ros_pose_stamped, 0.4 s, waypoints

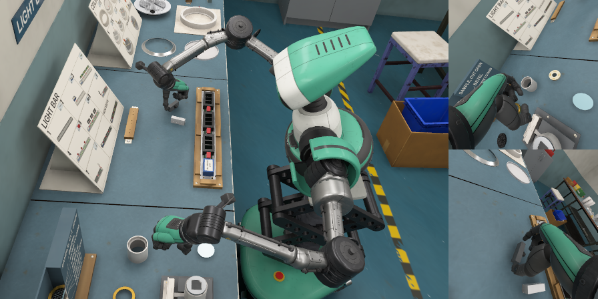R 568 -265 810, -1 0 -100, -58 -82 1, 41, tips 15 9 125, 15 86 126, 6 44 74, -10 40 66, -21 39 60. L 523 443 920, -1 0 -100, -83 56 1, 11, tips 17 -29 106, 18 -65 108, 7 -44 74, -10 -40 66, -21 -39 59. Base. Camera 518 1042 1852, -10 -71 -69, -99 2 12
right_pose: {position: {x: 0.5680, y: -0.2653, z: 0.8101}, orientation: {x: 0.953, y: -0.303, z: -0.003, w: 0.003}}
right_gripper: {position: 0.0413}
right_thumb: {thumb_x: 0.0151, thumb_y: 0.0086, thumb_z: 0.1248}
right_index: {index_x: 0.0148, index_y: 0.0861, index_z: 0.1259}
right_middle: {middle_x: 0.0063, middle_y: 0.0437, middle_z: 0.0739}
right_ring: {ring_x: -0.0099, ring_y: 0.0402, ring_z: 0.0660}
right_little: {little_x: -0.0215, little_y: 0.0394, little_z: 0.0596}
left_pose: {position: {x: 0.5233, y: 0.4425, z: 0.9203}, orientation: {x: 0.470, y: -0.883, z: -0.003, w: 0.002}}
left_gripper: {position: 0.0107}
left_thumb: {thumb_x: 0.0175, thumb_y: -0.0287, thumb_z: 0.1062}
left_index: {index_x: 0.0176, index_y: -0.0650, index_z: 0.1075}
left_middle: {middle_x: 0.0066, middle_y: -0.0438, middle_z: 0.0738}
left_ring: {ring_x: -0.0101, ring_y: -0.0402, ring_z: 0.0659}
left_little: {little_x: -0.0213, little_y: -0.0395, little_z: 0.0591}
base: {forward: 0.0000, left: 0.0000, turn_left: 0.000}

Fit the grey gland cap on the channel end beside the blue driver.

right_pose: {position: {x: 0.5682, y: -0.2650, z: 0.8027}, orientation: {x: 0.953, y: -0.303, z: -0.003, w: 0.003}}
right_gripper: {position: 0.0361}
right_thumb: {thumb_x: 0.0151, thumb_y: 0.0126, thumb_z: 0.1248}
right_index: {index_x: 0.0148, index_y: 0.0827, index_z: 0.1259}
right_middle: {middle_x: 0.0065, middle_y: 0.0436, middle_z: 0.0734}
right_ring: {ring_x: -0.0098, ring_y: 0.0398, ring_z: 0.0658}
right_little: {little_x: -0.0213, little_y: 0.0394, little_z: 0.0597}
left_pose: {position: {x: 0.5231, y: 0.4428, z: 0.9203}, orientation: {x: 0.470, y: -0.883, z: -0.003, w: 0.002}}
left_gripper: {position: 0.0102}
left_thumb: {thumb_x: 0.0173, thumb_y: -0.0287, thumb_z: 0.1062}
left_index: {index_x: 0.0172, index_y: -0.0647, index_z: 0.1074}
left_middle: {middle_x: 0.0066, middle_y: -0.0439, middle_z: 0.0740}
left_ring: {ring_x: -0.0102, ring_y: -0.0402, ring_z: 0.0660}
left_little: {little_x: -0.0212, little_y: -0.0393, little_z: 0.0595}
